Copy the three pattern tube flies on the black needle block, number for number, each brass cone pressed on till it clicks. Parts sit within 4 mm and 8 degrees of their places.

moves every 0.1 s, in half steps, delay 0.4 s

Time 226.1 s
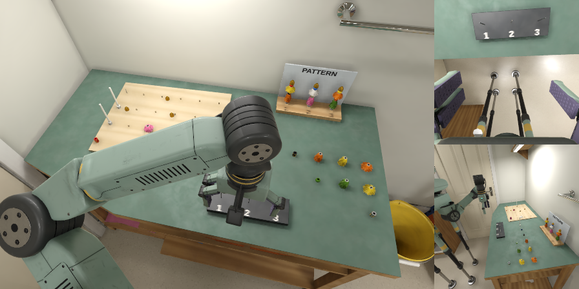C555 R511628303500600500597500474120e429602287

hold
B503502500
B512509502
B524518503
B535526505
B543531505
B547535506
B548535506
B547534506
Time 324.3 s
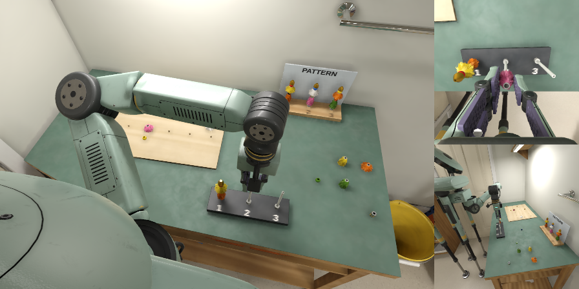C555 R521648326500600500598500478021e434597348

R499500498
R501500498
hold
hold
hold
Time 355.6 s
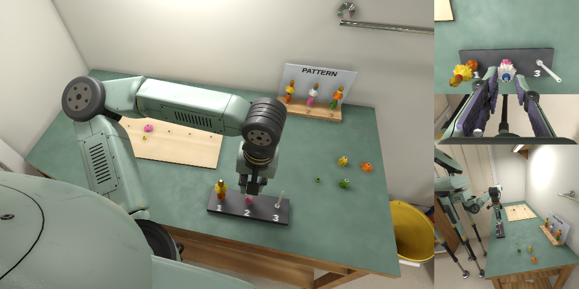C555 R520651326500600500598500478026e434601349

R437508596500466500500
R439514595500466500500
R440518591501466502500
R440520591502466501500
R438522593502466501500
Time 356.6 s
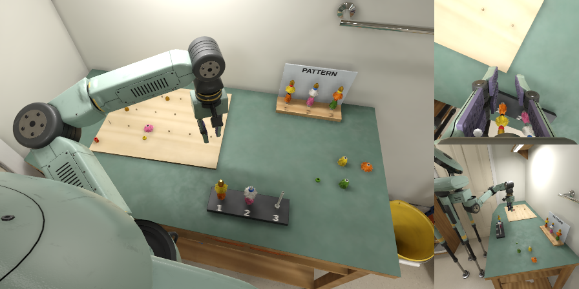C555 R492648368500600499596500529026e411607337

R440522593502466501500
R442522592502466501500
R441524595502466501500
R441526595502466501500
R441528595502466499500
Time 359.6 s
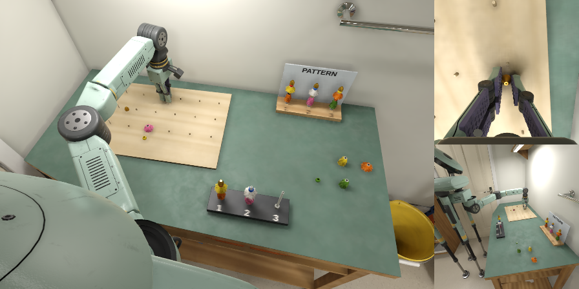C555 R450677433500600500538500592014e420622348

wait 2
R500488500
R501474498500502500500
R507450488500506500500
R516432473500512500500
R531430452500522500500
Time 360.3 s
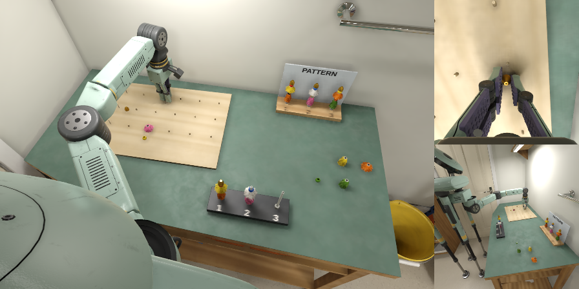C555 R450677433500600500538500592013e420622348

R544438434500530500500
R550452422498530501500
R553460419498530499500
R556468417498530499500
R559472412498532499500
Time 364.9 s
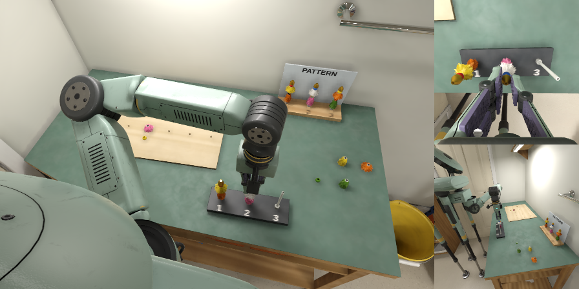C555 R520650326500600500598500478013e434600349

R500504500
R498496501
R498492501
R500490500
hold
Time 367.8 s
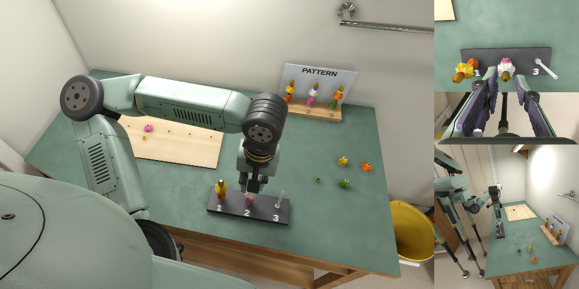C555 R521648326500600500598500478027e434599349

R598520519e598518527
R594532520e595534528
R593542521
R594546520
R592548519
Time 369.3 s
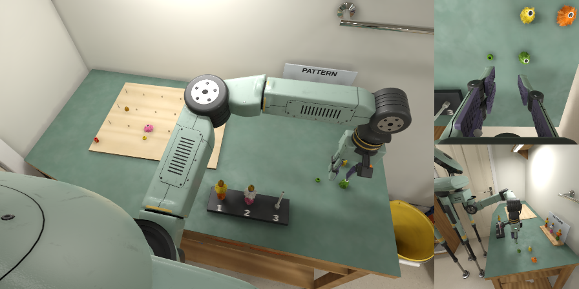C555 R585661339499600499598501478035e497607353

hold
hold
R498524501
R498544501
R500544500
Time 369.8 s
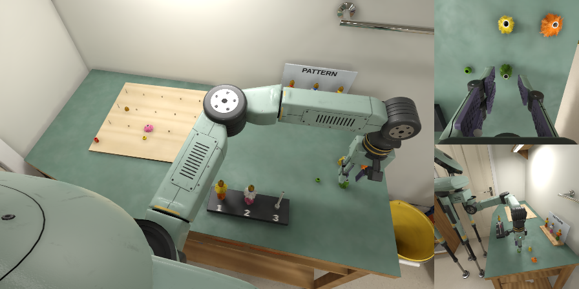C555 R593668341500600500598500478035e504611351

R500526500
R500512500
R500508500
hold
hold
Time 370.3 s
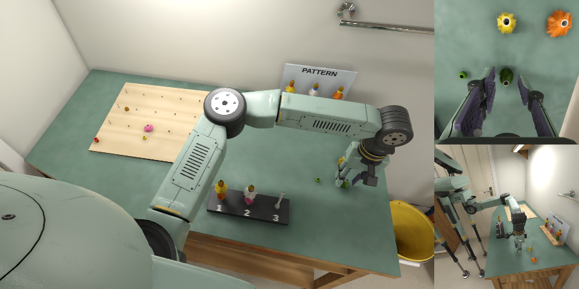C555 R593674341500600500598500478035e504614352

R500500500500500500465
hold
hold
hold
hold
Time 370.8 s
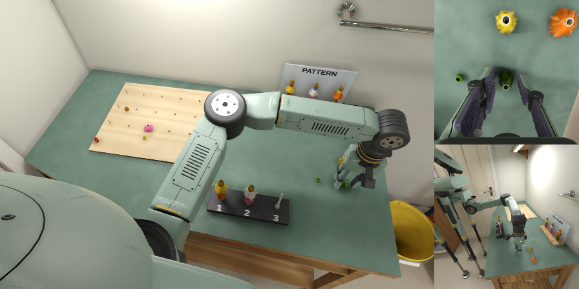C555 R593677341500600500598500478035e504615352

hold
hold
hold
R500488500
R498474499
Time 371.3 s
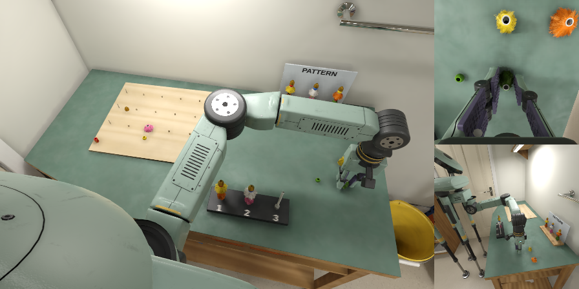C555 R593677341500600500598500478022e504615352

R481454493
R461438486
R441432481
R427434476
R418436472
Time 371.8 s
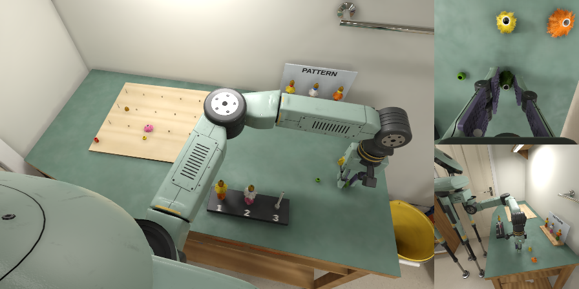C555 R593675341500600500598500478021e503614352

R415440469
R417444469
R415444469
R416446471
R413448470
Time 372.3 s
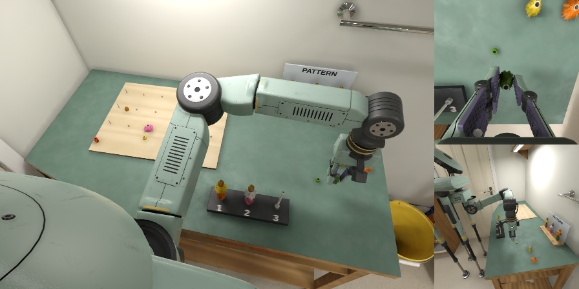C555 R577657335501600501598499478021e489604355

R415450469
R422458471
R436474478
R459490486
R479498493
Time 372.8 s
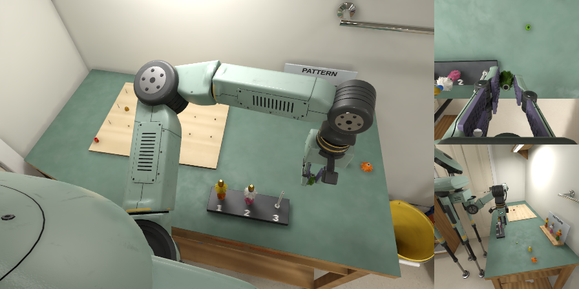C555 R554643327501600501598499478021e469596354

hold
hold
hold
R500520500
R500536500
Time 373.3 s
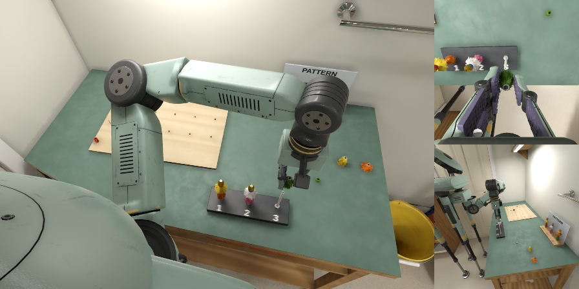C555 R540637322500600500598500478021e457594353

R500540500
R500536500
R500526500
R500518500
R500514500
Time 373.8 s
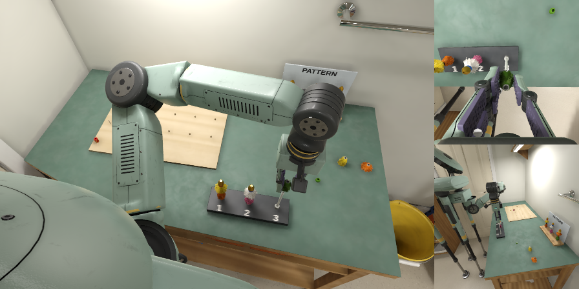C555 R540641322500600500598500478021e457596354

R500512500
hold
hold
R499506502
R499506504
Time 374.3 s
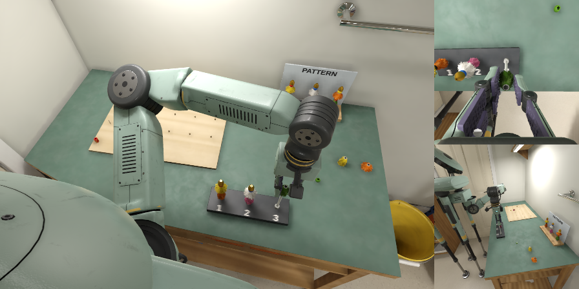C555 R540647322500600500598500478021e457599355

hold
hold
R500500500
R499498498
hold
hold
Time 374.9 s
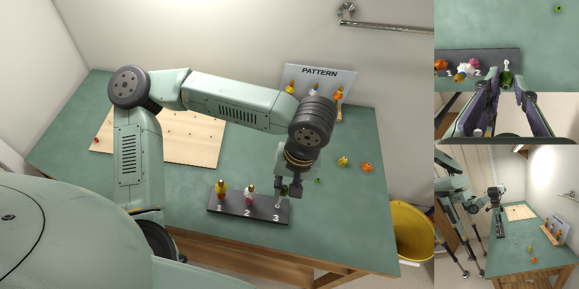C555 R540648322500600500598500478021e457599355

hold
R500534500
R500568500
R502582499
R500578500e500526508
R500560500
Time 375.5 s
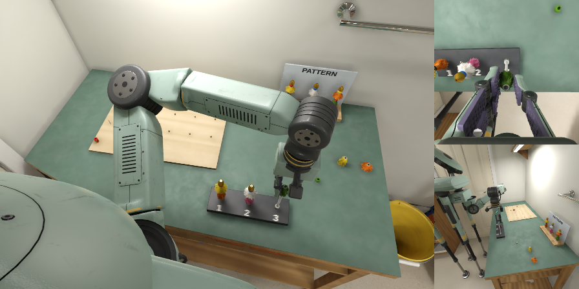C555 R540648322500600500598500478021e457599355

R500540500
R500524500
R500512500
hold
hold
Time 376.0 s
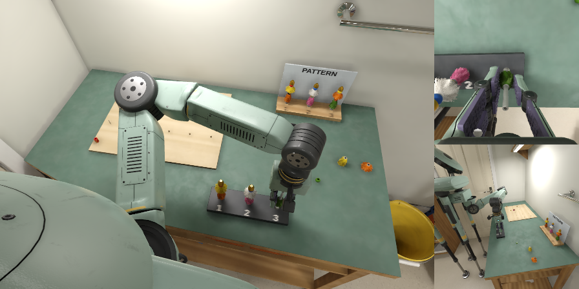C555 R540666322500600500598500478021e457606357

R500502500500500500514
hold
hold
hold
hold
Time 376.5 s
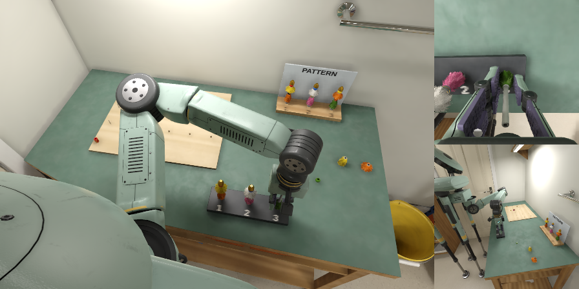C555 R540670322500600500598500478021e457607358

hold
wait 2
R500486500
R500468500
R500446500
R500428500
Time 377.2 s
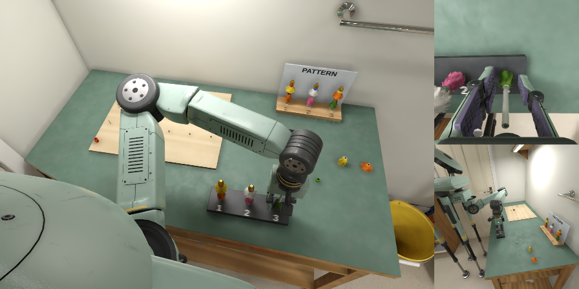C555 R540670322500600500598500478036e457608358

R500418500
R498418501
R489418505
R472420512500498500487
R444434523500496500500
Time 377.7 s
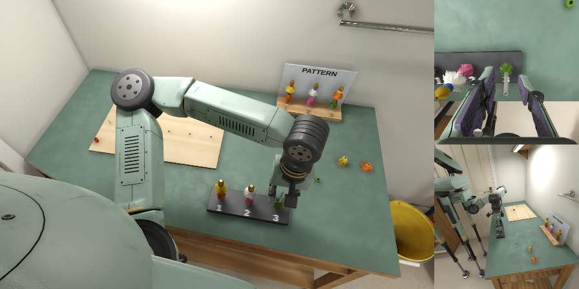C555 R540657322500600500598500478036e457603356

R418454534500494500500
R401476541499492502500
R398496544499492502500e395526470
R398510544501494502500e386514452
R394518545501494502500e378502431
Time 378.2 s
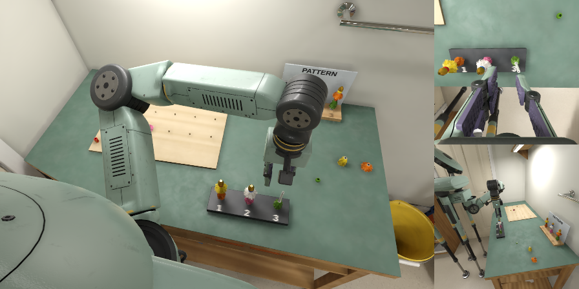C555 R531637326501600500598499480024e450596352

R395522543501494502500e389504424
R398524544501492502500e400508421
R400524544501492502500e409508417
R397524542499494502500e419498408
R399524542500494500500e434510416
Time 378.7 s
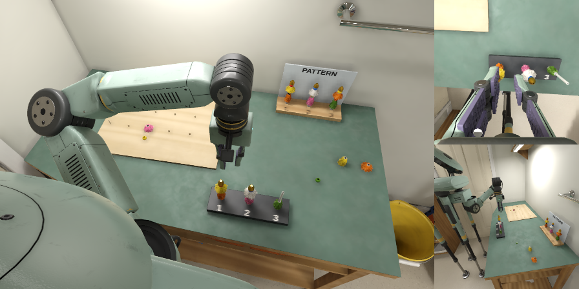C555 R507636336501600500599499486023e420601342

R402522543500494500500e443512420
R398524544501492502500e452508422
R400524544501492502500e461512432
R400524544501494502500e469500432
R398524544501494502500e475500438
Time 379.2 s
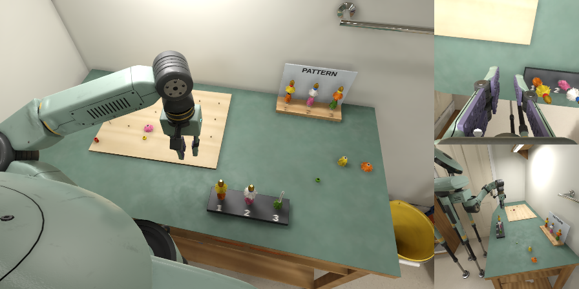C555 R479643347501600500600499492023e396603319

R398522544502494501500e479514454
R400524544502492501500
R400524544501492502500
R398524544501492502500
R402524543502494501500
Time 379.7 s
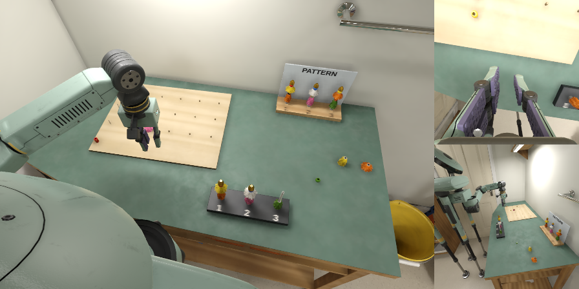C555 R449650360501600500600499499022e386606300

R400528544502494501500
R398530546501494502500
R402534545501494502500
R408538541501492502500
R415542539501492502500
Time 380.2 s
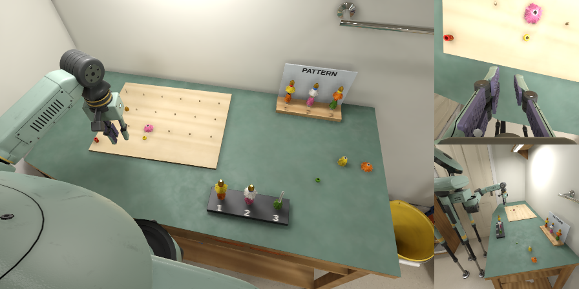C555 R422657371501600500600499505023e382613293

R441542528
R467538517503496503500
R488522509
hold
hold
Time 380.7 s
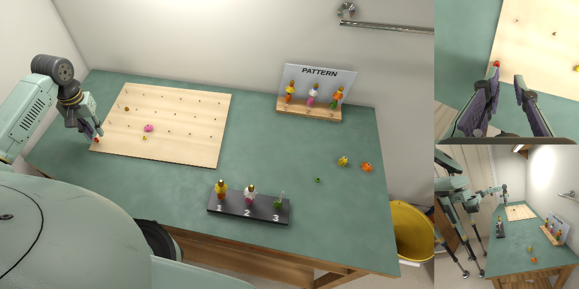C555 R399665381501600499599499511023e381619294

hold
R501516502
R501530502
R500530500
R500518500
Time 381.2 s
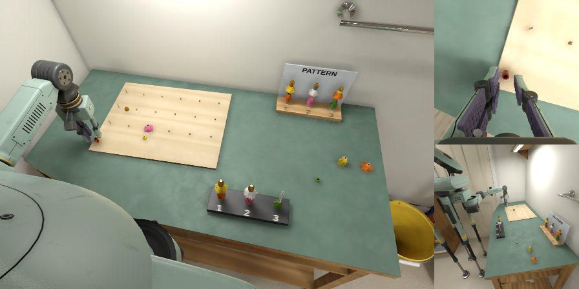C555 R395671383500600500599500513023e381622295

R500510500
R500506500
hold
hold
R500500500500500500478
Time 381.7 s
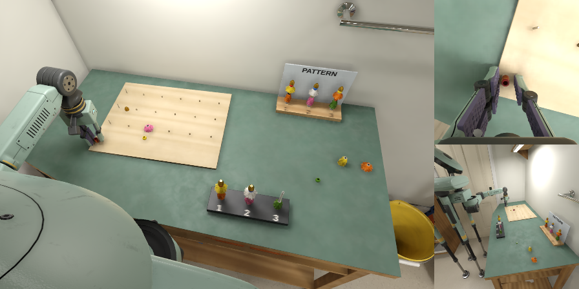C555 R395676383500600500599500513022e381625294

hold
hold
hold
hold
hold
hold
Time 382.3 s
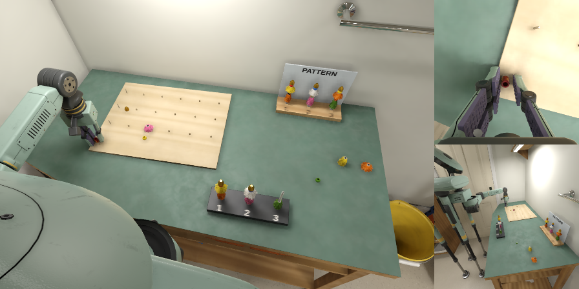C555 R395677383500600501599500513017e381625294

hold
R500488500
R502474499
R515450494500502500500
R532432487
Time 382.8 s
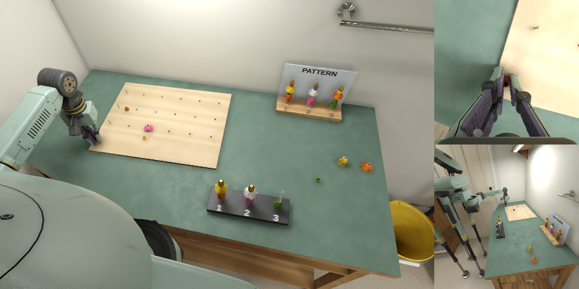C555 R395677383500600500599500513009e381625294

R555430475498504501500
R578440467498506499500
R591454461499508498500
R595464460499508498500
R599472459498506499500
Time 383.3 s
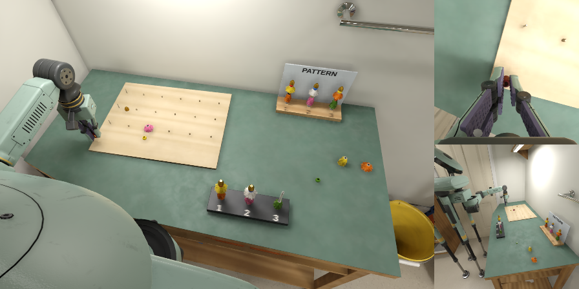C555 R398667382500600501599500512008e381620294

R601478458498506499500
R601482458499508498500
R601484458499508498500e511476518
R600486456498506499500
R602486456498506499500
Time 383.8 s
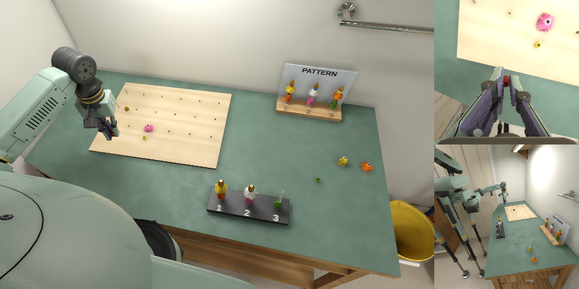C555 R421655372500600501600500506008e382613293

R605486457499506498500
R605484457499508498500
R605484457499508498500e533464547
R603484458499506498500e538460548
R600484456499506498500e545460552
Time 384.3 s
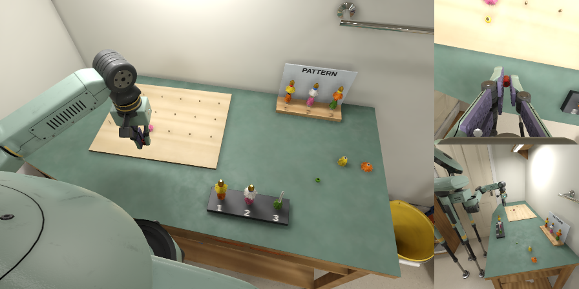C555 R448650360499600500600501500008e385606298

R604484455499508498500e550478569
R606484457498508499500e555490582
R605486457498506499500e567488581
R601486458499506498500e576494581
R604484455499506498500e587506591
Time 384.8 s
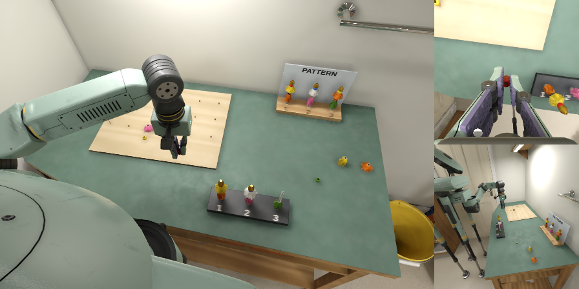C555 R475646349499600501600501494008e395596311

R603486458499506498500e595502582
R603486458499508498500e605500573
R604488455499508498500e613500565
R602492456499506498500e618506559
R599502459499506498500e616508547
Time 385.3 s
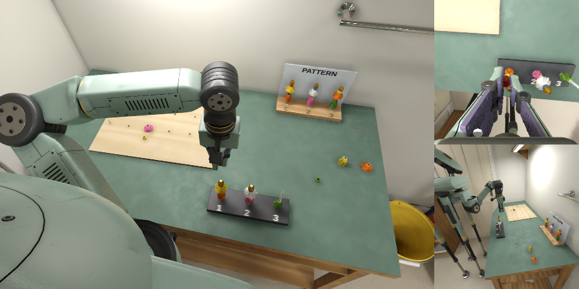C555 R503642337499600501599501487008e414593334

R593508462499506498500e608500531
R566518474499506498500
R537522484
R515518494499502498500
hold
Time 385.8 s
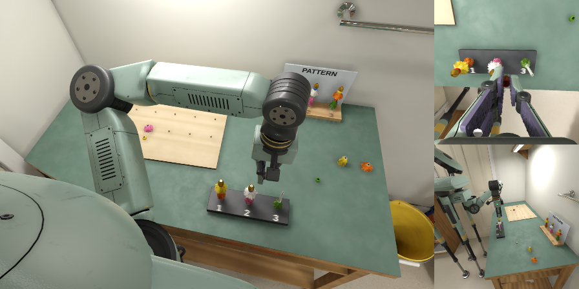C555 R528639327499600500598501482008e445593350

hold
hold
hold
R500510500
R500520500
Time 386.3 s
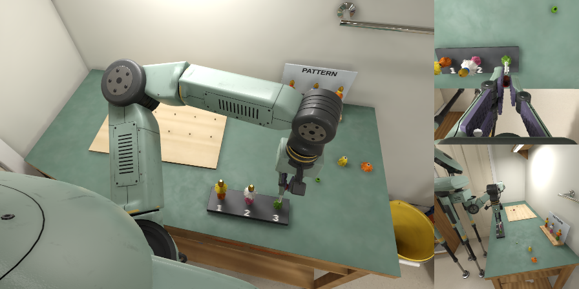C555 R540643322500600500598500478008e456594353

R500522500
R500518500
R500512500
R500510500
R500510500
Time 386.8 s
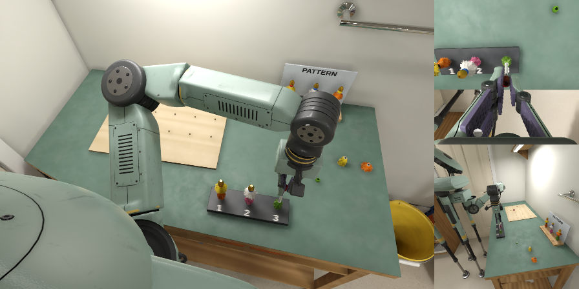C555 R540645322500600500598500478008e456594353

R500510500
R500506500
hold
hold
R500534500
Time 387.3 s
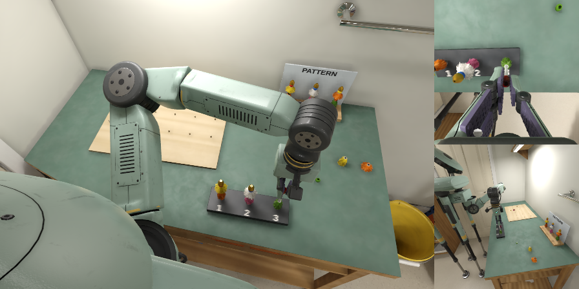C555 R540649322500600500598500478008e456596354

R500564500
R501560502
R500542500
R500524500
R500514500
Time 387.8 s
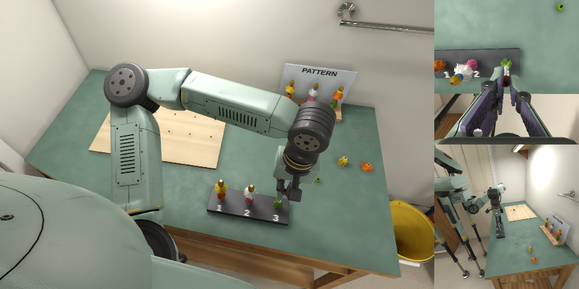C555 R540653322500600500598500478008e456597354

hold
hold
hold
R500500500500500500515
hold
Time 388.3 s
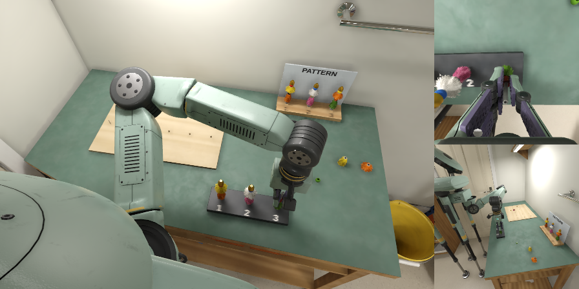C555 R540663322500600500598500478008e457602356

hold
hold
hold
hold
hold
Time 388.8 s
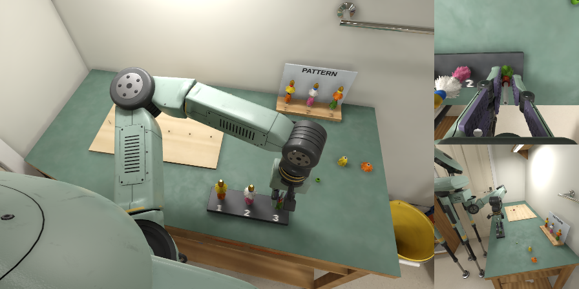C555 R540663322500600500598500478020e456602356

hold
R500486500
R500470500
R500458500
R500452500
R500448500
R502446501
R512438505
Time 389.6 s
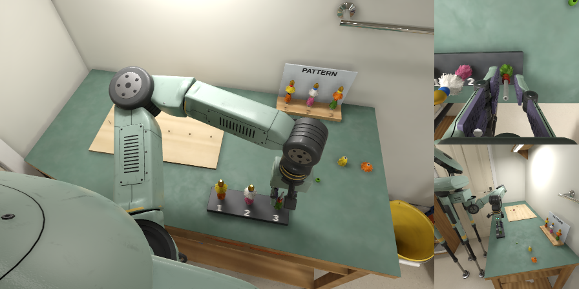C555 R540660322500600500598500478023e456601355

R528430513500500500520
R559448526
R585478537
R601508545
R599526544
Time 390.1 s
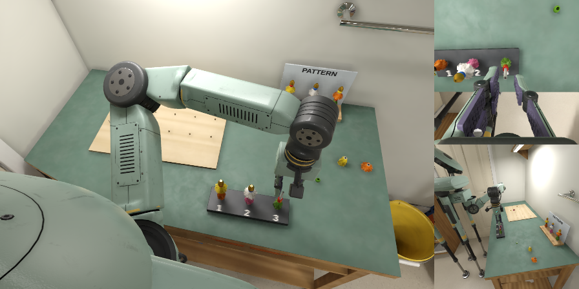C555 R541646322500600500598500478023e457595353

R597540544
R595546545
R592550543
R594552543
R594552541
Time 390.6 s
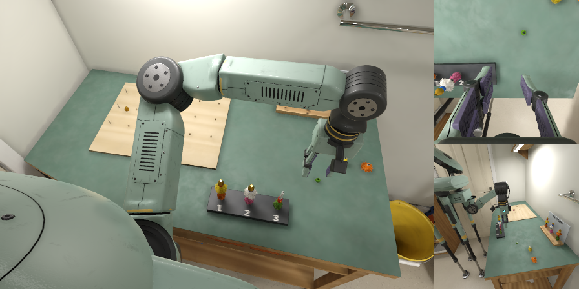C555 R562641332499600499598500478043e476594353

R592552542
R592554542
R592554542
R590558540
R580556536
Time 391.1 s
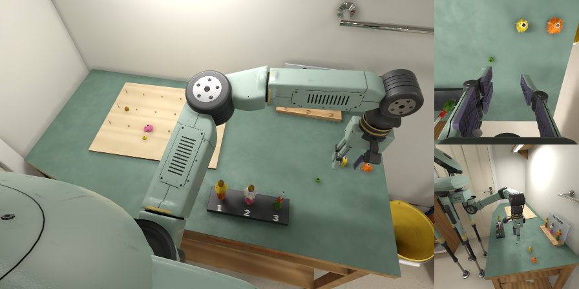C555 R587653344499600499598501478043e498602351

R561548527
R538538517
R519524509
hold
hold
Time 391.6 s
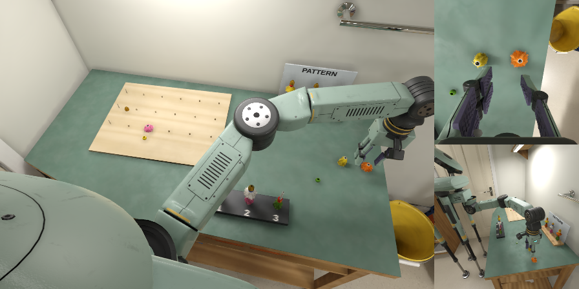C555 R611667354499600499598501478043e522613341

hold
R501518502
R501536502
R500534500
R500522500
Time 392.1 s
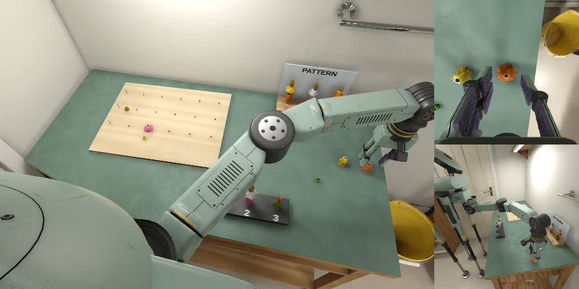C555 R616672356500600500598500478043e528617337

R500510500
R500506500
hold
hold
R500500500500500500460
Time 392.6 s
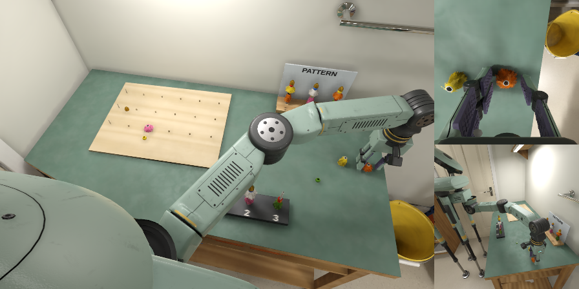C555 R616678357500600500598500478043e527620338

R500500500500500500460
R500500500500500500460
R500500500500500500463
hold
hold
